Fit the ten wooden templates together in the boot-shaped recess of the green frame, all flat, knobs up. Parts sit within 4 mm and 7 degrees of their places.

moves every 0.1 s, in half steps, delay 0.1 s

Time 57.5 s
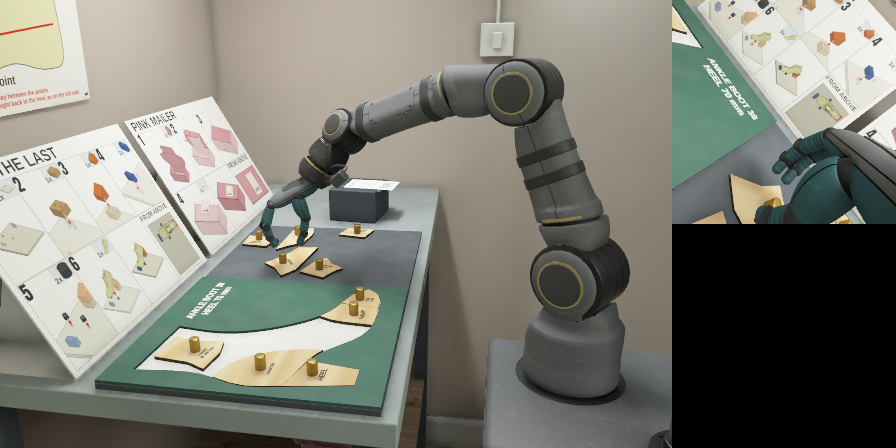C518 R477589511499600499400499505032t513517604i520561605m505561605e564523465

R503502649502516498500
R503504649502516498500
R504508643502516500500
R504512631502514500500
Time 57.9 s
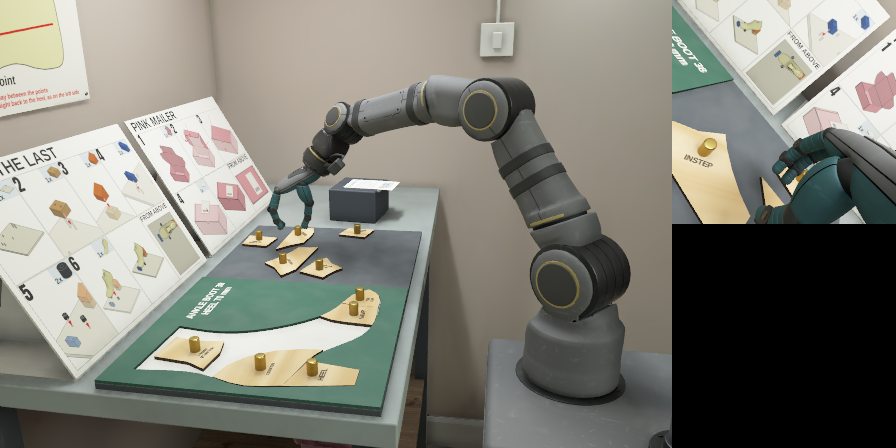C518 R477589532500600499401500513032t513517604i520561605m505561605e558530477

R502518606502512500500
R501526577
R500524549
R500516524500502500500
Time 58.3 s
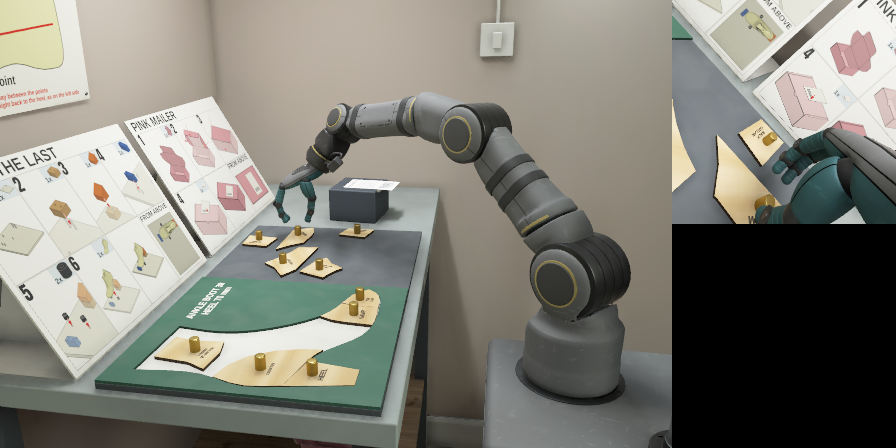C518 R478592552500600500402500519032t513517604i520561605m505561605e553540488

hold
R500502502
hold
hold
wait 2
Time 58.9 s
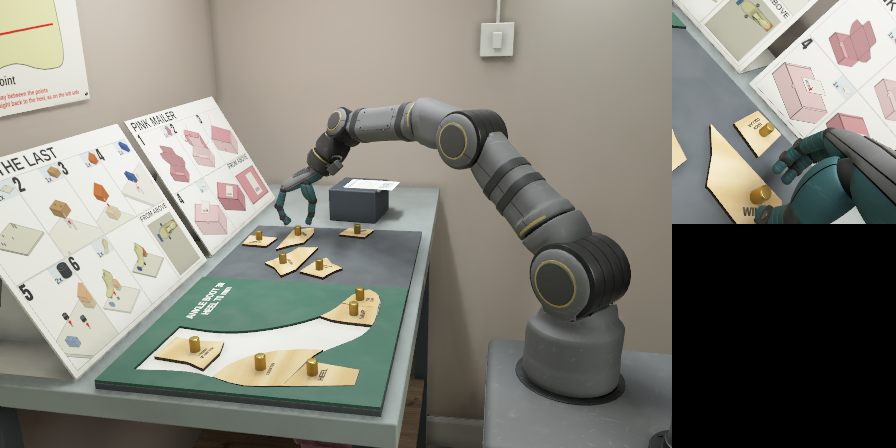C518 R478594554500600500402500520032t513517604i520561605m505561605e552543490

R500498498
hold
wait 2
R498510500t500503500i500498500m500497500
R498520500t500505500i500496500m500495500
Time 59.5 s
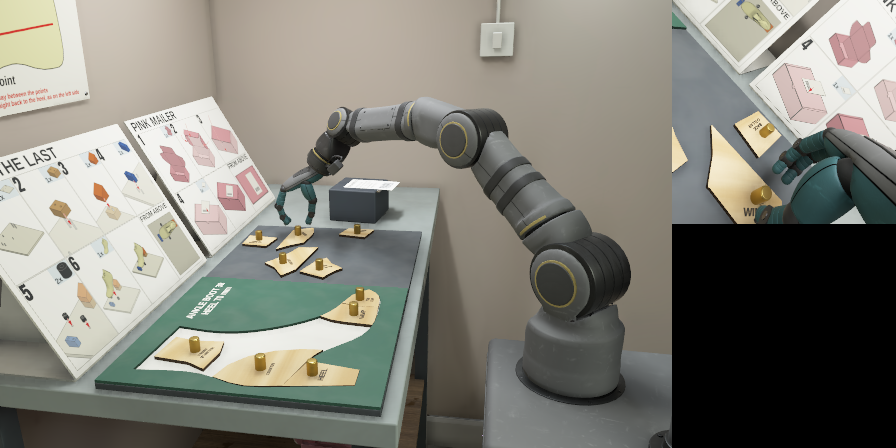C518 R478594554500600500402500520032t513517604i520561605m505561605e553543490

R498524500m500495500
R500522500t500504500i500496500m500495500
R500516500t500504500i500496500m500495500
R500510500i500496500m500495500
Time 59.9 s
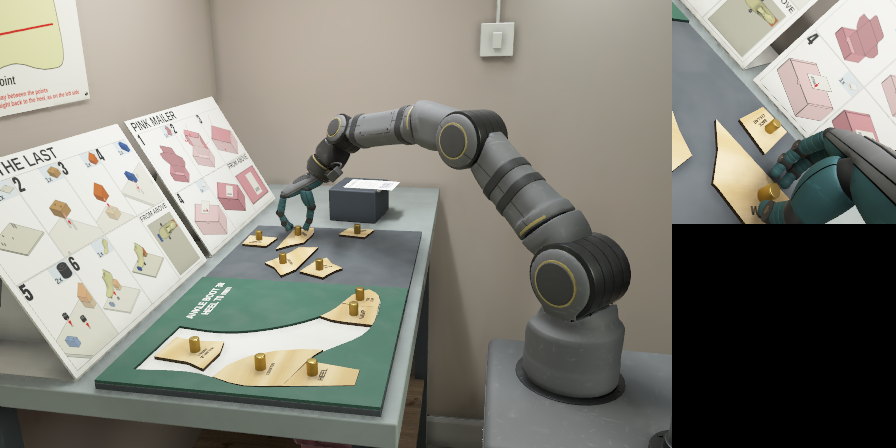C518 R478597554500600500402500520021t513522604i520557605m505555605e552543490

Rt500503500i500496500m500495500
Rt500503500i500496500m500495500
Rt500504500i500496500m500495500
Rt500504500i500496500m500494500
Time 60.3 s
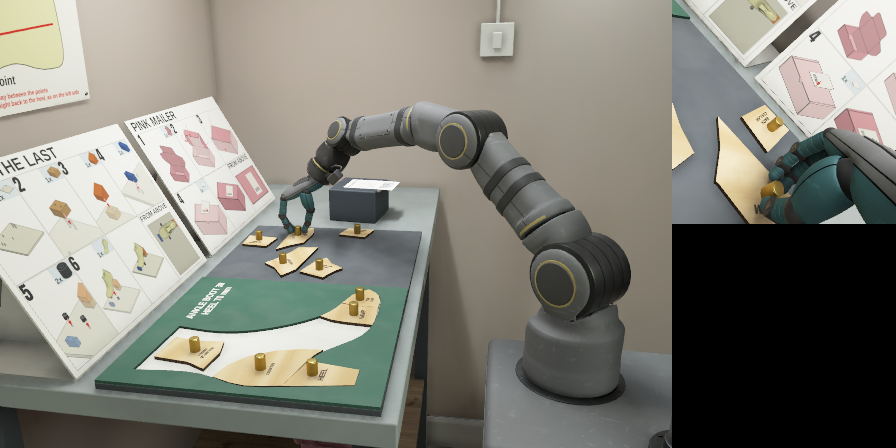C518 R478598554500600500402500520012t513526604i520552605m505549606e552543490

Rt500504500i500496500m500494499
Rt500499500i500496500m500499499
Rt500502500i499500500m500498499
R500498500t500507498i499499499m500497498
R500488500t501510498i499498499m500496499
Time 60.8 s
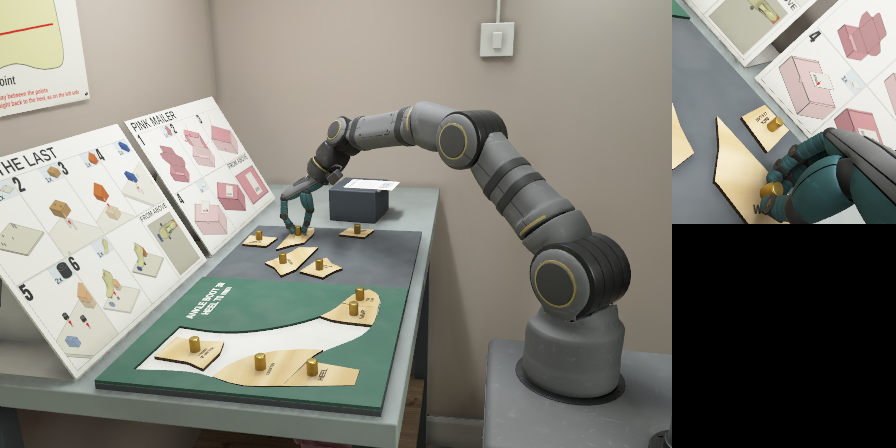C518 R478598554500600500402500520009t513526605i521549606m505546605e552543490

R501474496502502500500t500507498m500497499
R503456482502504500500m500496499
R507444463500508500500i499496499
R513446425500514500500
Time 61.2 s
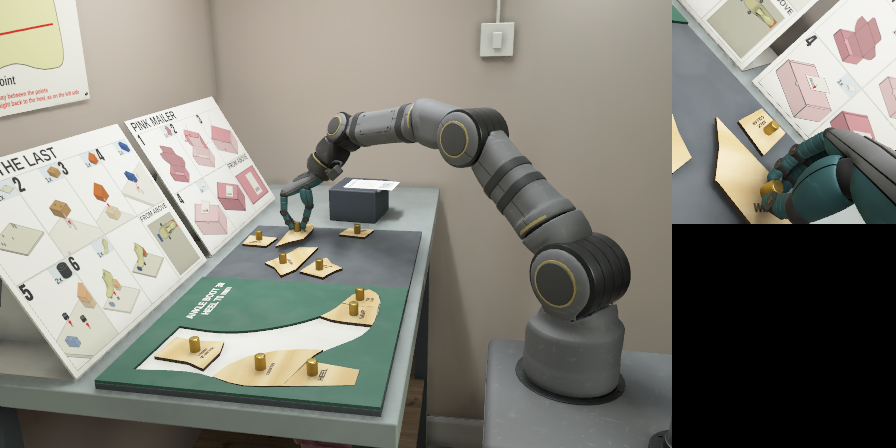C518 R478595553500600500402500521007t513529605i520550605m505546606e553542489

R519458392498522500500
R525474366498526500500
R529488357498528500500t500508498
R530496353498528500500
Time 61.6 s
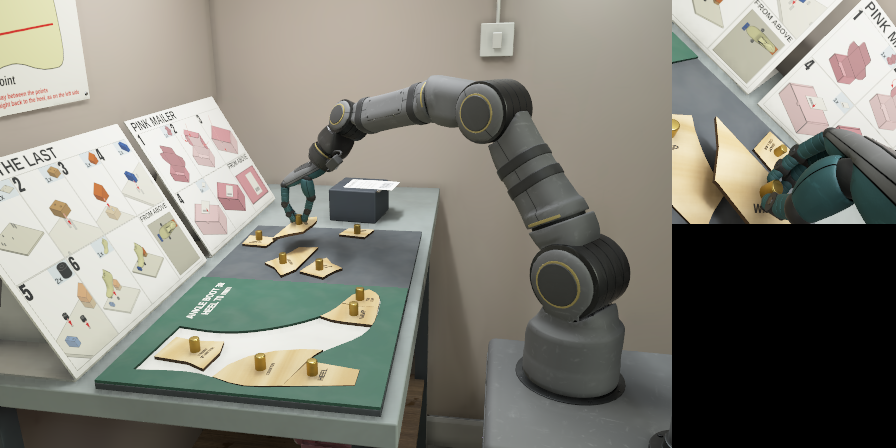C518 R480588538500600500405500531006t513528605i520549605m506545606e559529476

R528500353498528500500t500509497i499496498
R528500353498528500500
R528500353498528500500m499496498
R528500353498530500500
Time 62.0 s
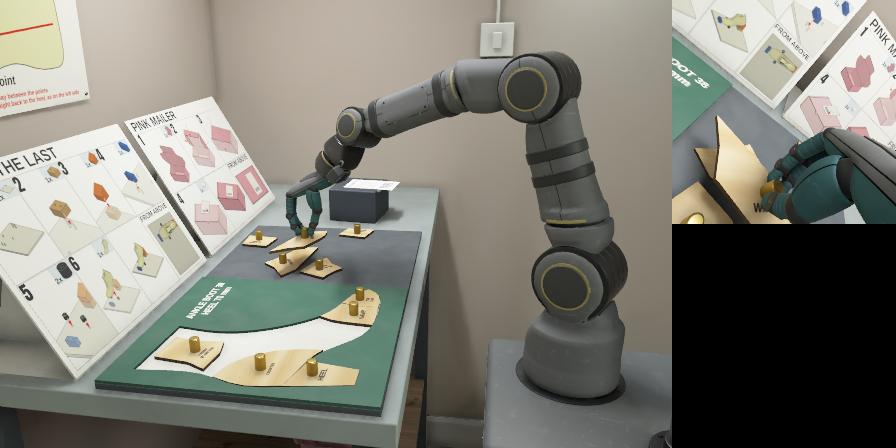C518 R485587514499600500411500546006t513529604i520550605m506545606e569520458

R525500354498530500500
R525500354498530500500
R525498354498530500500
R527498355500530500500
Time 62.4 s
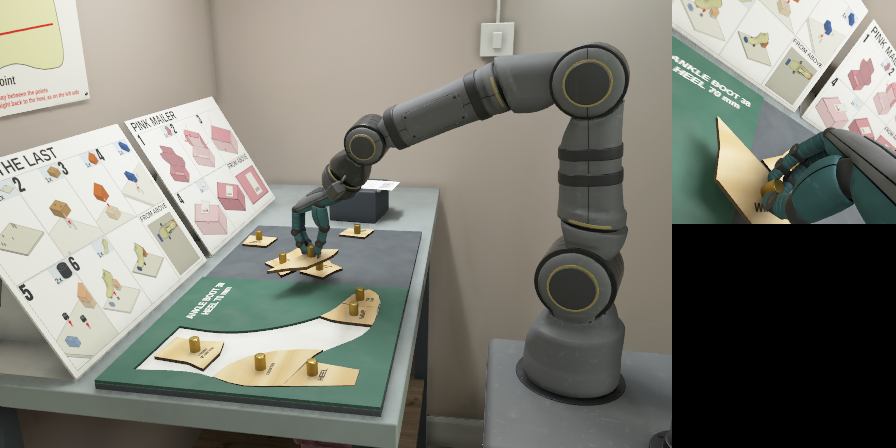C518 R489587490499600499420500560005t513529604i520550605m505545605e581518447

R525500354500530500500
R525504356500530500500
R524510360498530500500
R524520376498526500500
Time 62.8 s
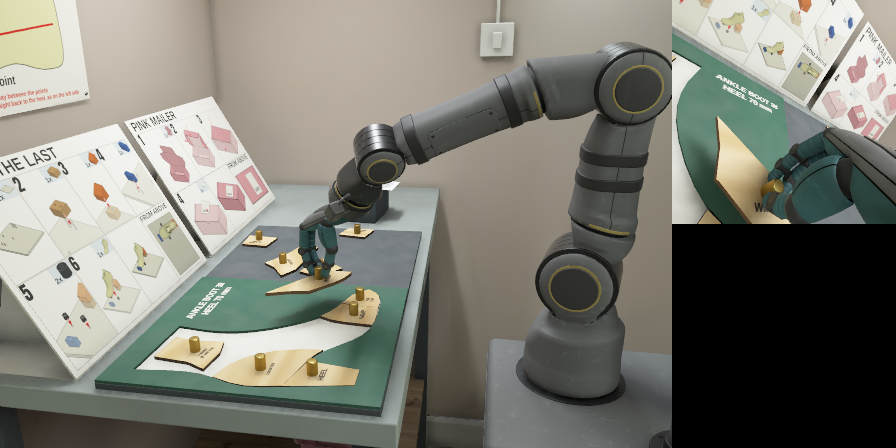C518 R493587466499600500431499572005t513529604i520550605m505545605e588518441

R519530400498522500500
R512536433
R506536465
R502526486
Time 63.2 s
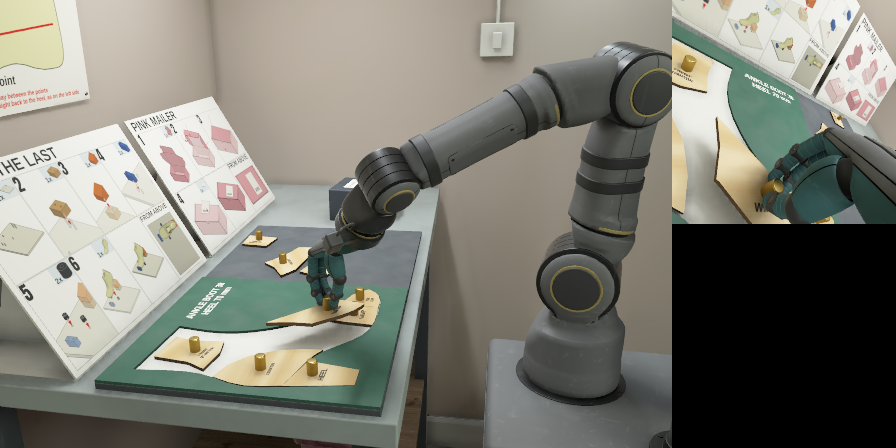C518 R496591449499600500440499580005t513529604i520550605m505545605e587519440

Rt499504499m501498499
hold
R498502502498500500500
Rt500506498i500496499
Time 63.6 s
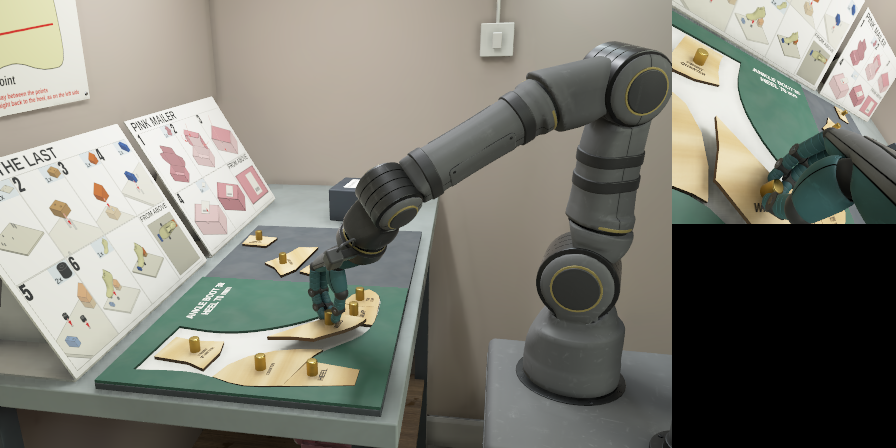C518 R496595446499600499441500581006t513528604i520550605m505545605e586518440

hold
R500502502502504498500
R502506502505508497500
R501510504507510497500
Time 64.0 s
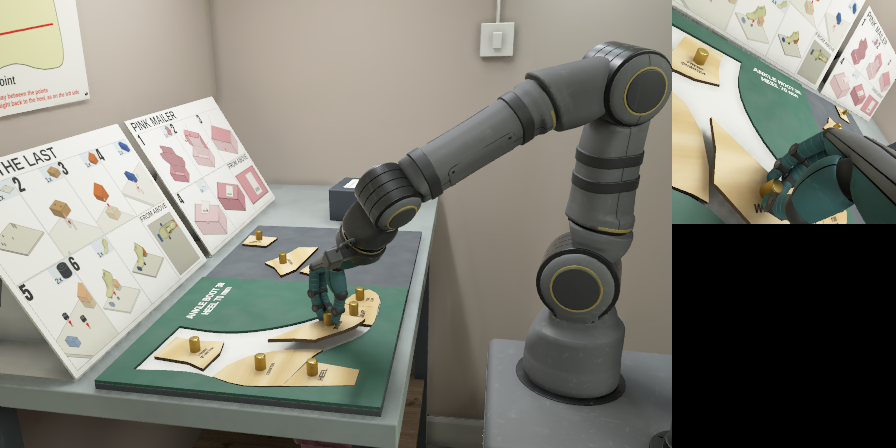C518 R496595446499600499441500581006t513529604i521549605m506545605e586518440

R499510504
R500510502
R500510502
R502508500500496500500
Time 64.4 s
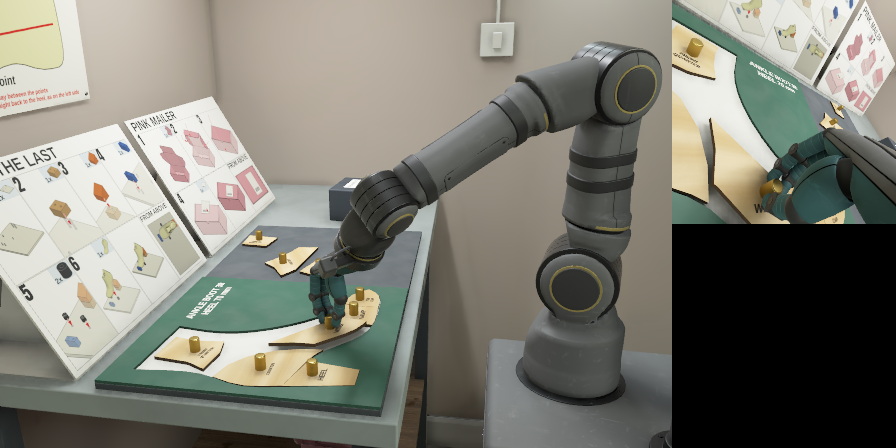C518 R496596446500600502445499584006t513529604i521549605m506545605e583518441

R506506501500486500500
R510504500500480500500
R512502500500478500500
R508502499500484500500
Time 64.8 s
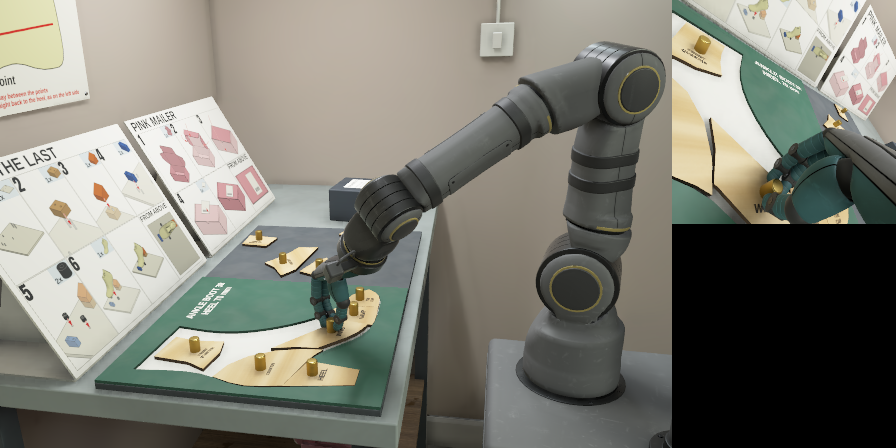C518 R497598446500600502441498580006t513529604i521549605m506545605e585518440

R504504501500490500500
hold
hold
hold
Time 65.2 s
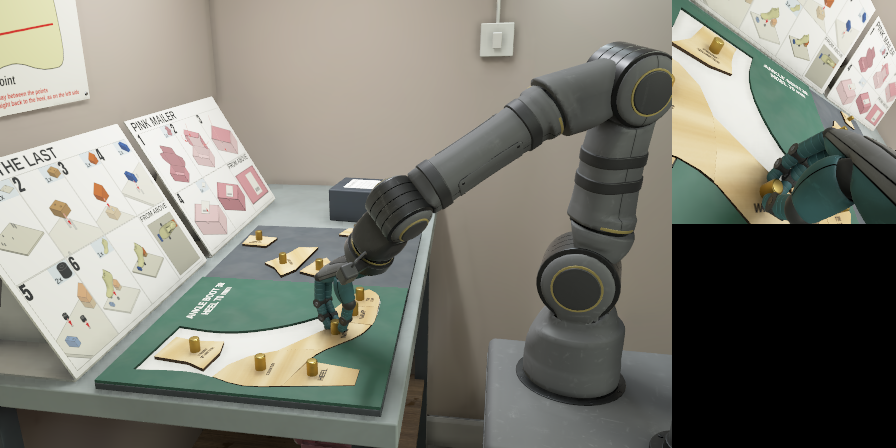C518 R498598446500600502435498576006t513528604i521549605m506545605e587519439

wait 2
Rt501503500i499498500m500499500
Rt500499500i500499500m500499500
Ri500501500m500501500
Rt500499500i500502500m500502500
Rt500498500i500503500m500503500
Rt500497500i500503500m500504500
Rt500492500i500508500m500514500
Rt500491500i500509500m500514500
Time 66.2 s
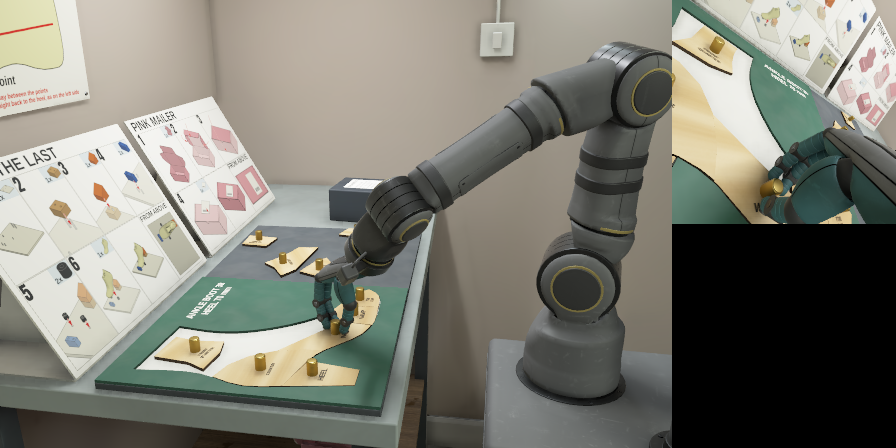C518 R498598446500600502435498576013t513525604i521553605m506548606e587519439

Rt500494500i499507500
Rt500497500
hold
hold
R500490502
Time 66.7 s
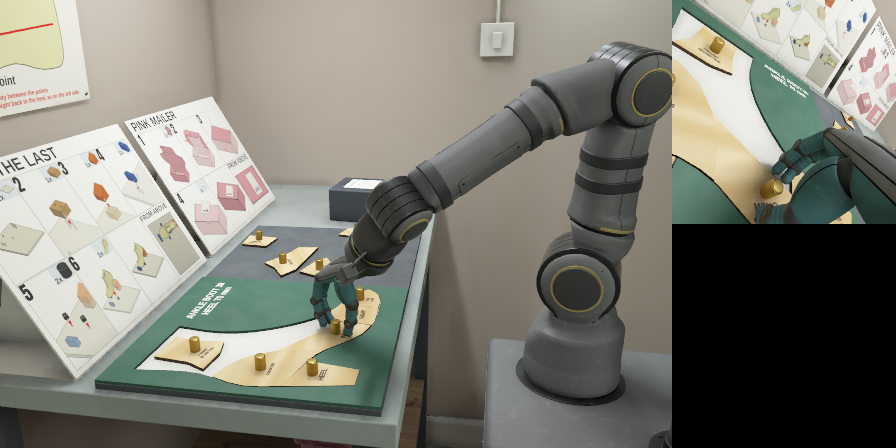C518 R498598446500600502435498576031t512518605i520561605m506561606e587519439

R500472502
R493456519498496500500
R484450546498490500500
R471456576498484500500
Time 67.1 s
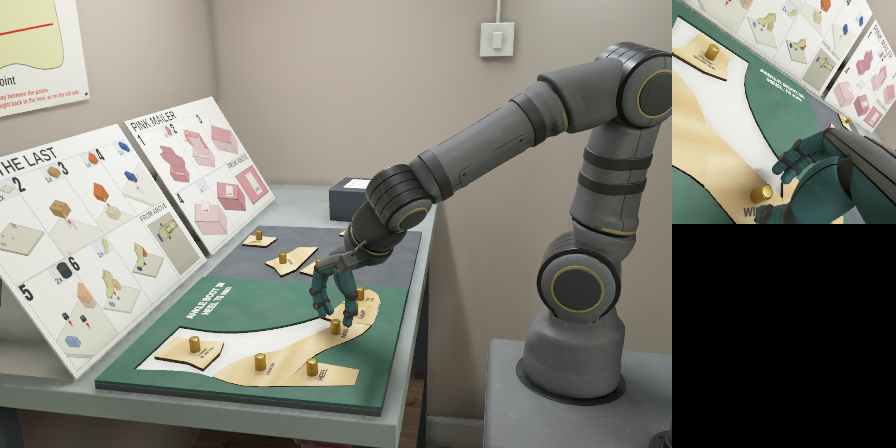C518 R498594447500600502434499575031t512518605i520561605m506561606e589519439

R462468601500480500500
R455480616500478500500
R454490626500476500500
R453496628500476500500
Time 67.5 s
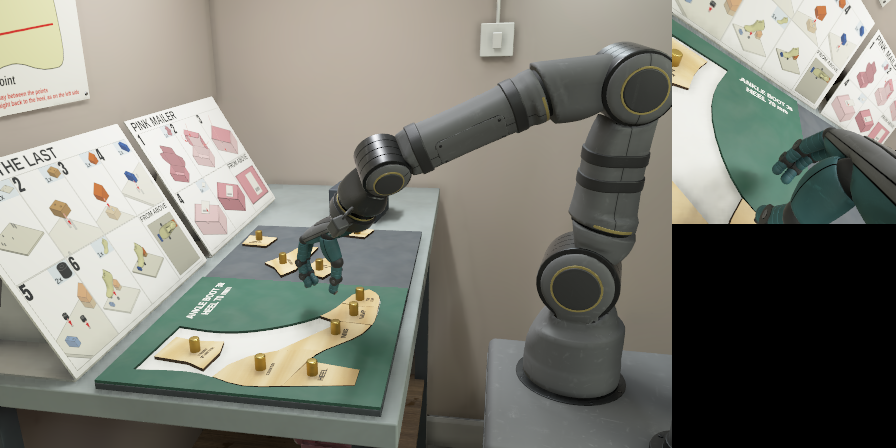C518 R492589463500600501426500567031t512518605i520561605m506561606e588518441

R453500628500474500500
R453500628502474502500
R453500628502474502500
R453500628502476502500
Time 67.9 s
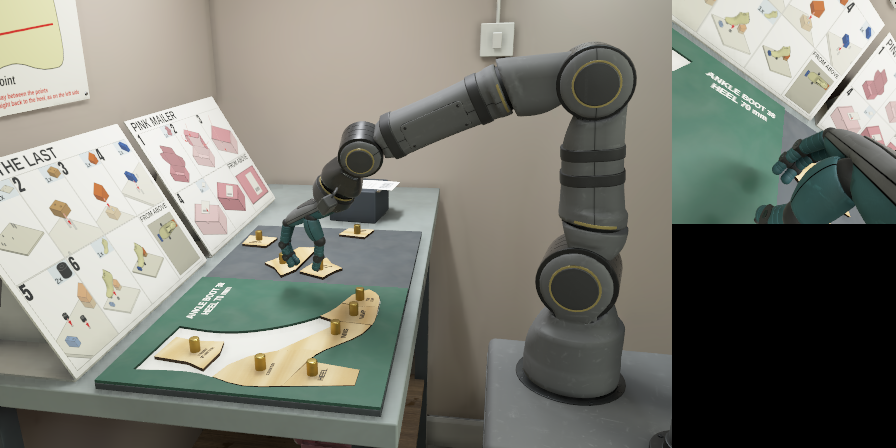C518 R485589483500600500417500556031t512518605i520561605m506561606e580518447

R453502628500476500500
R456508622500476500500
R460512613500478500500
R468518592502480502500
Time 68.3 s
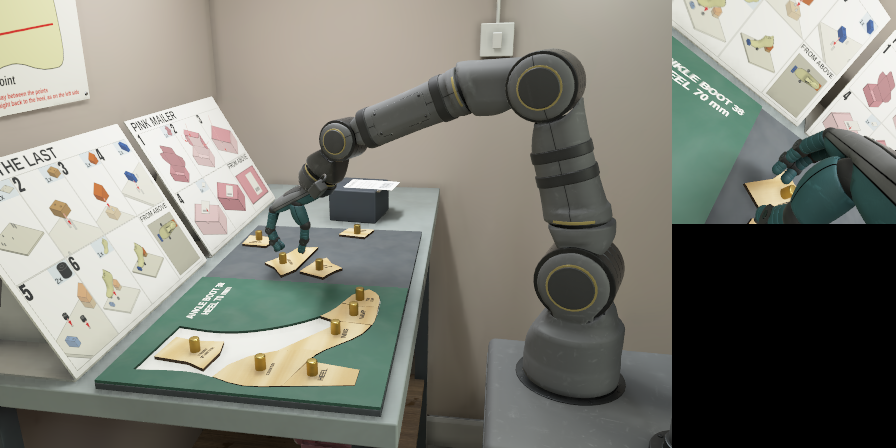C518 R478589503501600499410501545031t512518605i520561605m506561606e568520456

R477524565502486502500
R485524540
hold
hold
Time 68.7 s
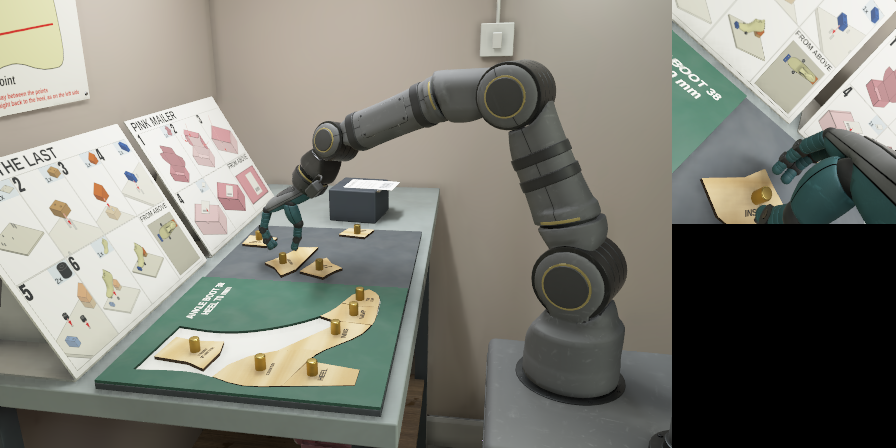C518 R474593514500600500407500538031t512518605i520561605m506561606e561523464

hold
hold
R500512500t500504500i500497500m500496500
R500522500t500506500i500495500m500494500
R500526500t500506500i500495500
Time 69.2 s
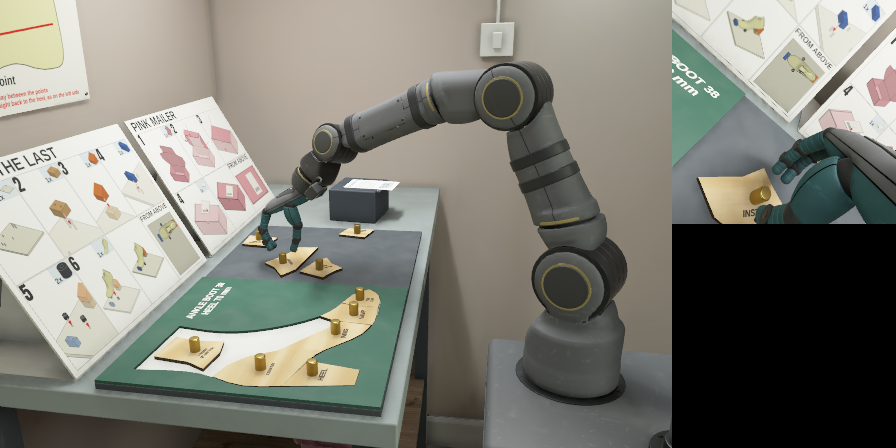C518 R474594515500600500407500538030t513518605i520561605m506561606e561524465

R500524500t500505500i500495500m500494500
R500516500t500504500i500495500m500494500
R500510500t500504500i500495500m500494500
Rt500504500i500494500m500494500
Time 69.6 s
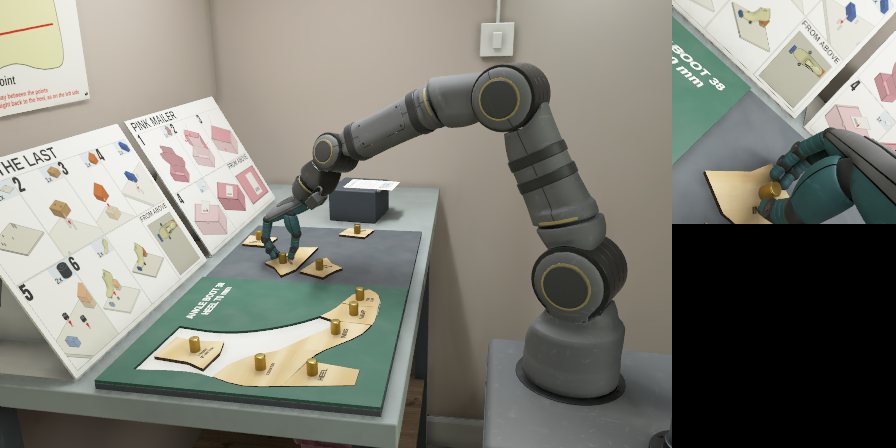C518 R474597515500600500407500538018t513524605i520555605m506554606e560524465

Rt500505500i500494500m500494500
Rt500505500i500494500m500494500
Rt500502499i500498499m499498499
Rt501506498i499497499m499497498
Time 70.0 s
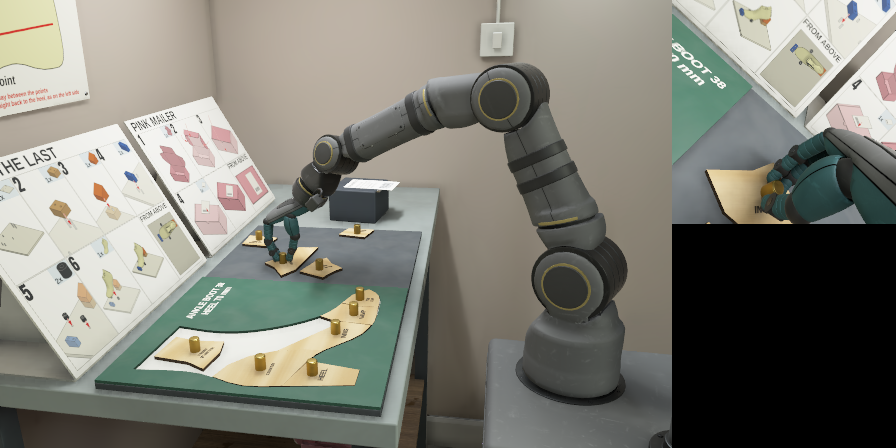C518 R474598515500600500407500538008t513528605i520549606m506548606e560524466

Ri499497498
Rt501508498i499496499m500497499
R500498500m500497499
R500488500
R498476498
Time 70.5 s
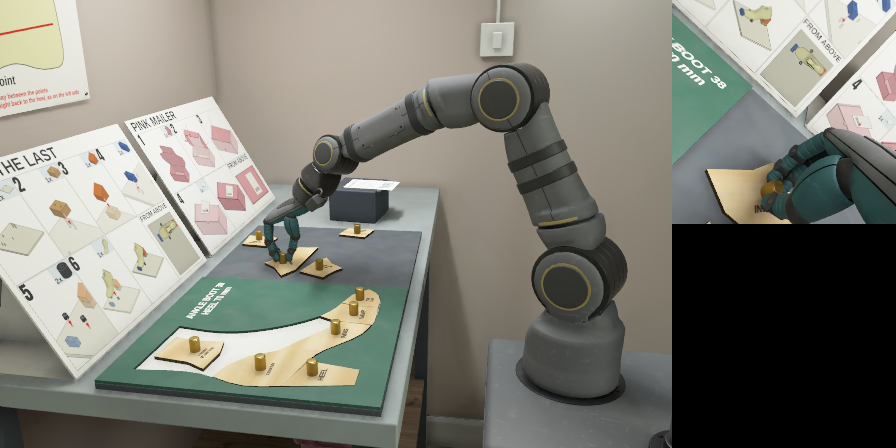C518 R474598514500600500407500538007t513529605i520549606m505546606e560524466

R499456484500502500500
R500444464500508500500
R503446427500516500500
R502458393500524498500
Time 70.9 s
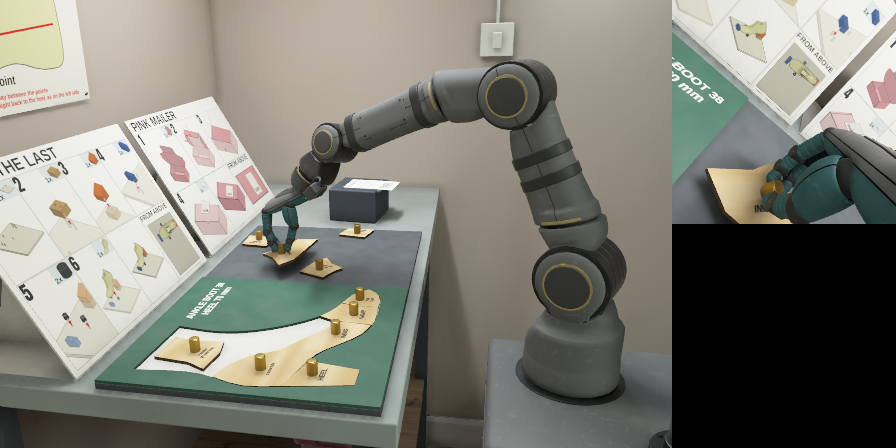C518 R474591511500600500408500540006t513529605i520549606m505546606e561523463

R503474368502528498500
R502486358502532498500t500507498i499494498
R503494356502534498500t500508498
R501498356502534498500t500509497m500497498
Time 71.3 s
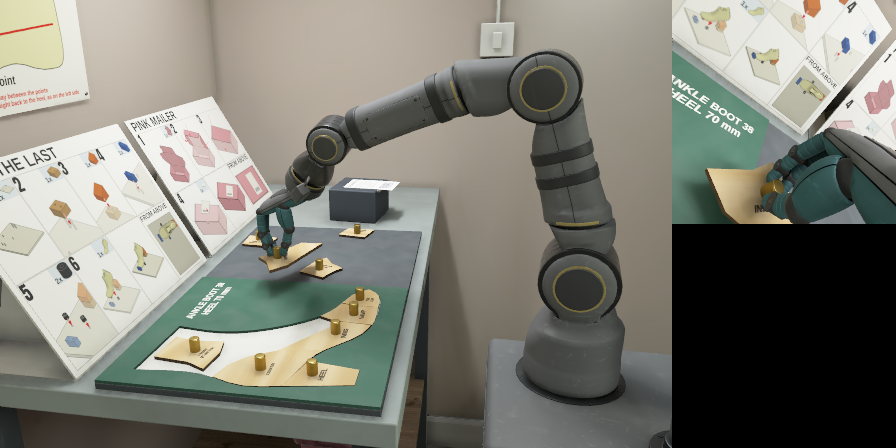C518 R474587490501600501415500553006t513529605i521549606m505546606e568520454

R501498356502534498500t501509497
R501498356502534498500
R503502354502534498500i498494498
R502510358500532498500
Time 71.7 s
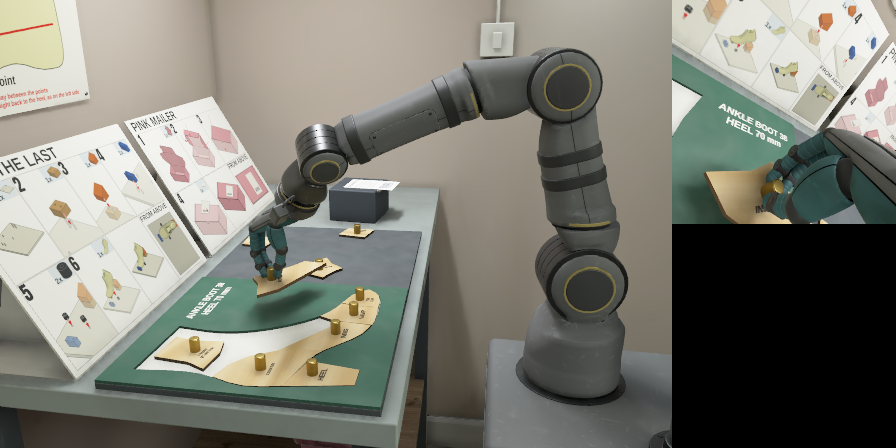C518 R474587469502600502425501566006t512529604i521549606m505546605e570519449

R502520374500528498500
R501530399500524500500
R501536435500516500500
R502536466
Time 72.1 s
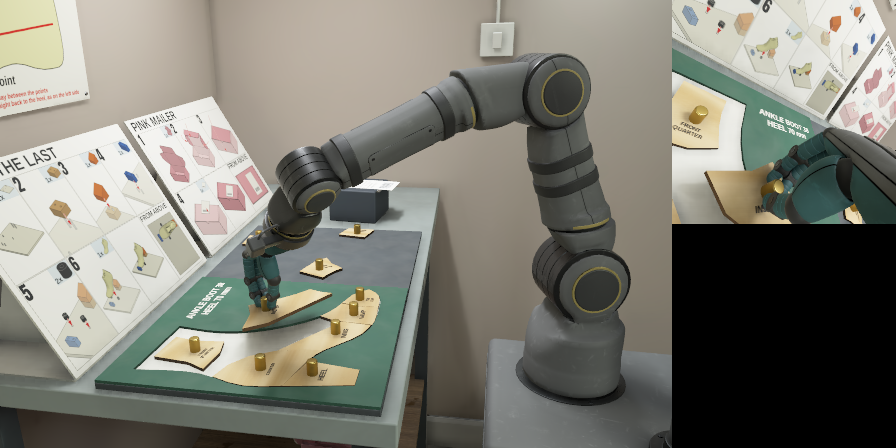C518 R474591446504600502438500579006t512529604i520549606m505546605e564520445

R500526488t501507498m500498500
Rt501506499
hold
Ri499495498
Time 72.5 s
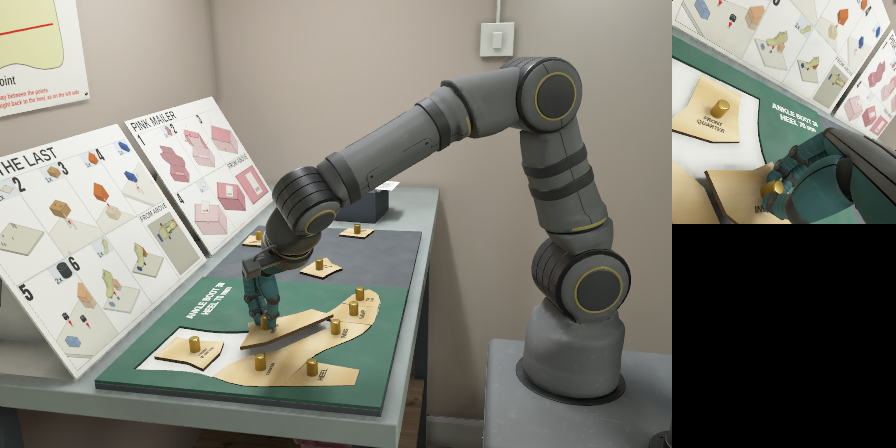C518 R474595443504600502440500580006t512528605i520549606m506546606e561521444

Rt501507498
hold
hold
hold
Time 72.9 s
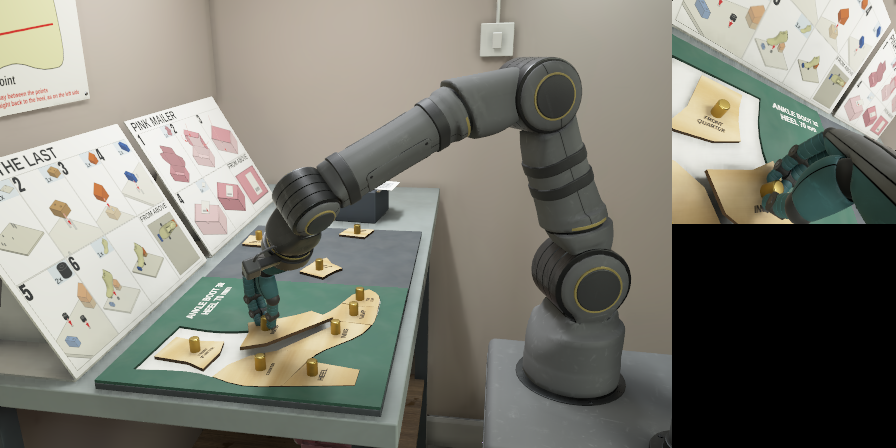C518 R474595443504600502440501580006t512528605i520549606m506546606e561521444

R499500504
hold
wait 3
R502502502505504497500e489504504
R502506500507508495500
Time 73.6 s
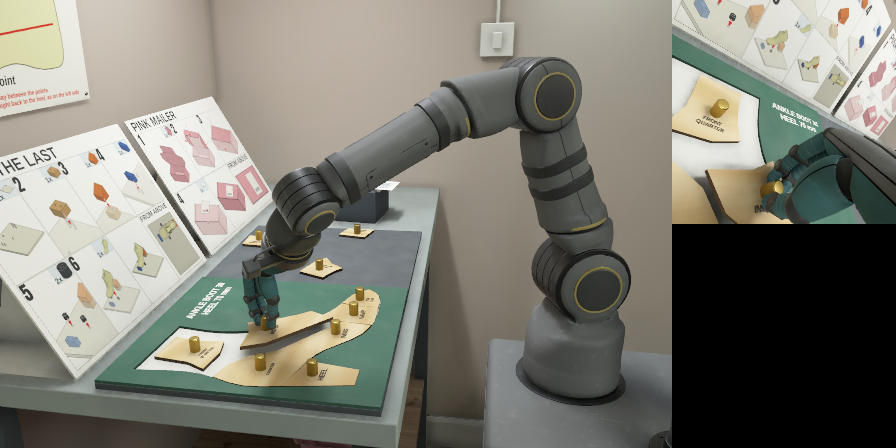C518 R474595444504600502440501580006t512529605i520549606m506546606e561521444

R502510500507508495500
R500510500
R500510502
R502510502
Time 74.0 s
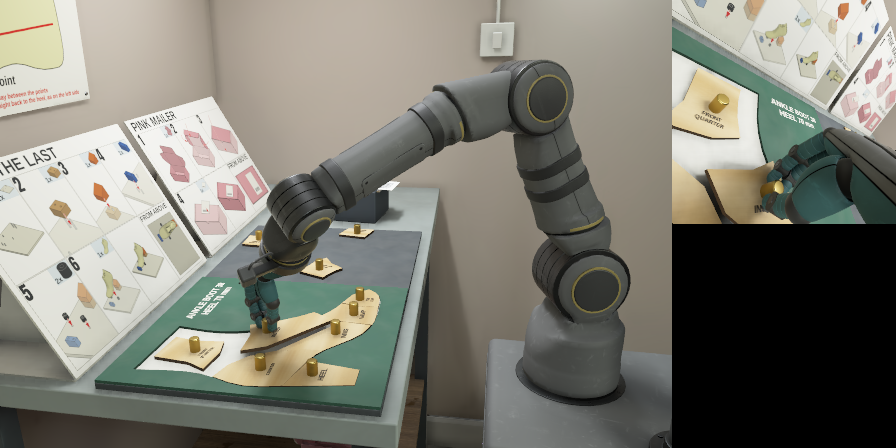C518 R474596444506600505443499582006t512529605i520549606m506546606e559522445

R506508503498498500500
R511506506498494500500
R513502506
R513502506500494500500
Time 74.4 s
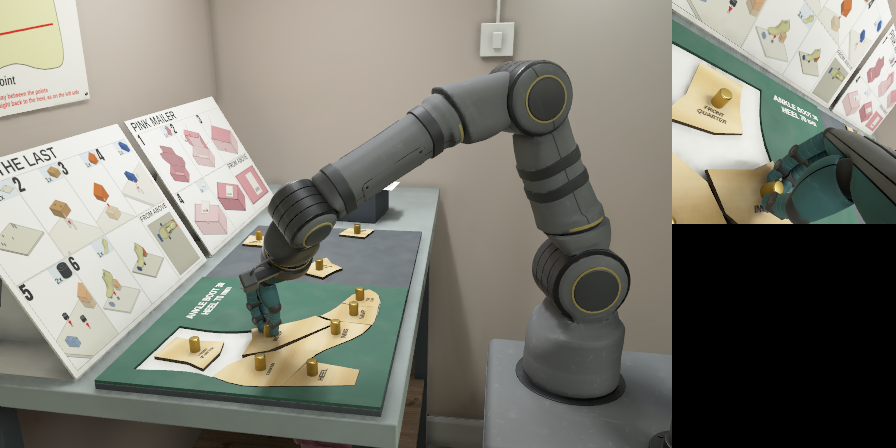C518 R475598444506600505443500582006t512529605i520549606m506546606e559522445

R509502506
R506504503
hold
hold
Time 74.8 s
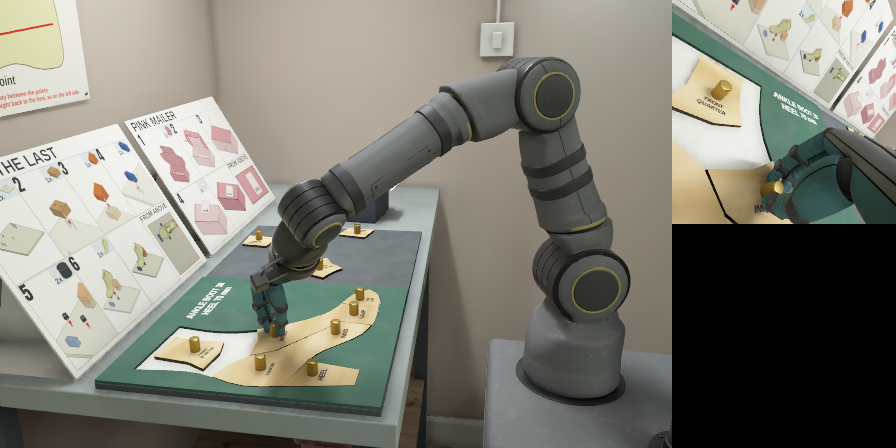C518 R477598445506600505440499580006t512529605i520549606m506546606e561521445

hold
Rt501504499i499497499m500499499
Rt500499500i500499500m500499500
Ri500501500m500501500
Rt500498500i500502500m500502500
Rt500498500i500502500m500503500
Rt500497500i500503500m500504500
Rt500492500i500507500m500511500
Rt500490500i500510500m500513500
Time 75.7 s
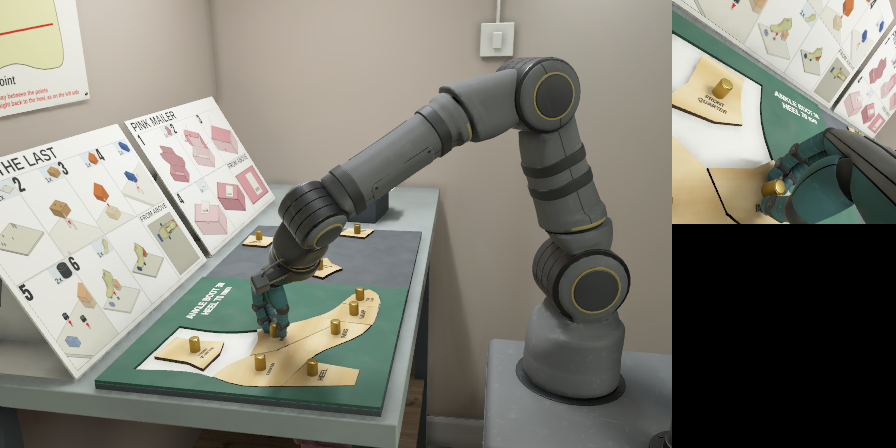C518 R477599445506600505440499580012t512526605i521552606m506549606e561521445

Rt500493500
hold
hold
hold
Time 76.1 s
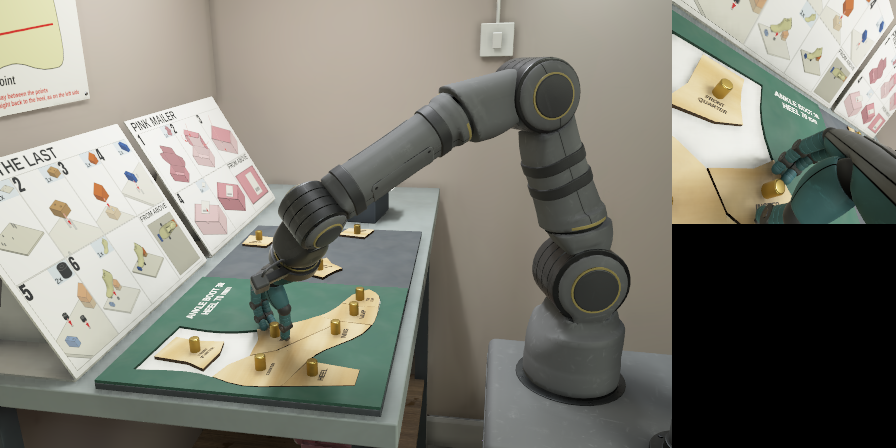C518 R477599445506600505440499580032t512517605i521562606m506562606e561521445

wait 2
R500488502
R498468502
R483452495500492500500
R456444486498482502500
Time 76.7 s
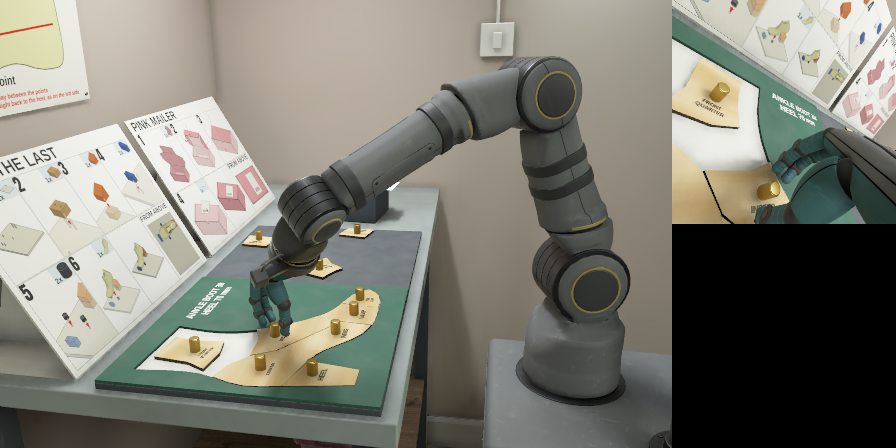C518 R477597445506600505440500580032t512517605i521562606m506562606e561521445

R427454475495470503500
R406472467493460505500
R398490466493458507500
R402504467493458507500
